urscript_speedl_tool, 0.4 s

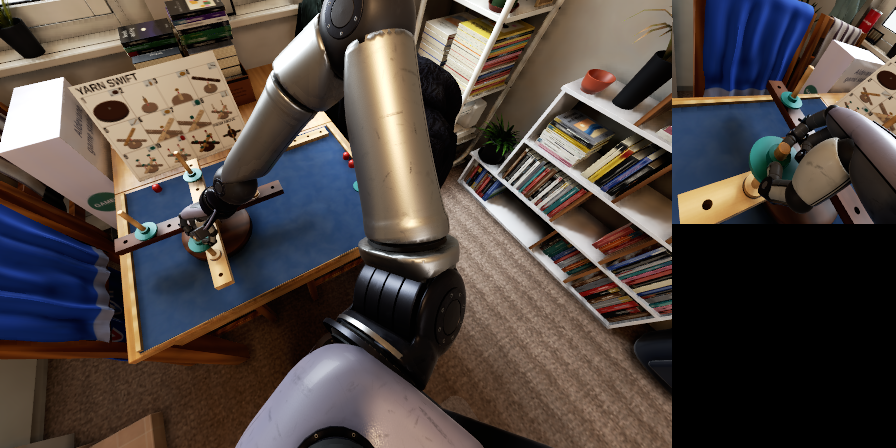R -295 477 241, -19 92 -35, -91 -3 42, 9, tips 14 24 90, 15 53 92, 5 37 56, -8 35 50. Base. Head -52 59. Camera 668, 0 86 51, 100 0 0

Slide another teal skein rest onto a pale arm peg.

speedl(in_tool([-0.047, -0.002, 0.110, 0.00, 0.00, 0.00]), a=5)
rq_move(255)
set_thumb([0.000, 0.000, 0.000])
set_index([0.000, 0.000, 0.000])
set_middle([0.000, 0.000, 0.000])
set_ring([0.000, 0.000, 0.000])
set_base([0.000, 0.000, 0.000])
set_head([0.00, 0.00])
